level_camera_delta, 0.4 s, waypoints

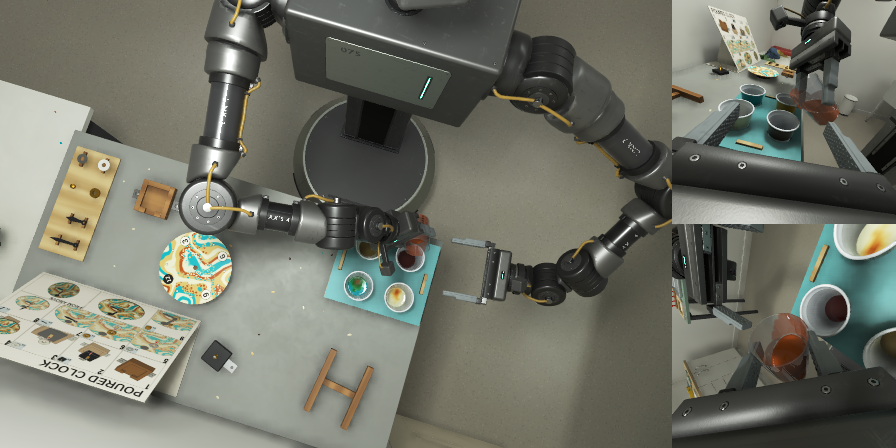R 202 1189 127, 66 75 -6, -72 61 -32, 56. L 277 1187 60, -97 14 19, 19 0 98, 110. Base. Camera 1344, 1 99 13, 100 -1 0

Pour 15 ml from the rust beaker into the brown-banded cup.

R500506499534500493495 L500500500
